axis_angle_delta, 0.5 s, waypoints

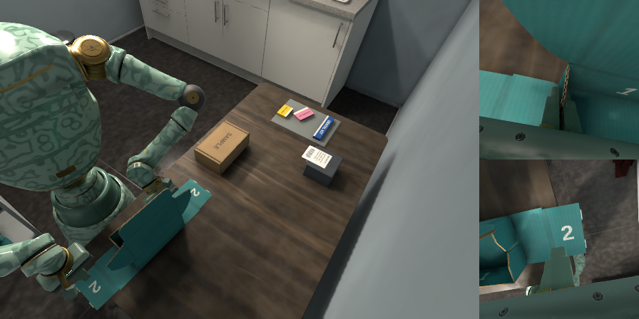R 483 -107 111, 0 9 -100, 17 -98 -9, 0. L 462 205 35, 71 10 -70, 15 -99 1, 3. Base. Camera 919 33 945, -43 44 -79, 68 73 4

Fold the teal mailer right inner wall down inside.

right position: 0.9 -6.8 -6.8; rotation: -0.70 0.16 -0.69 1.2; gripper: 0.2
left position: 0.4 0.3 -1.1; rotation: -0.97 -0.26 0.02 4.6; gripper: 0.0
base: 0.0 0.0 0.0
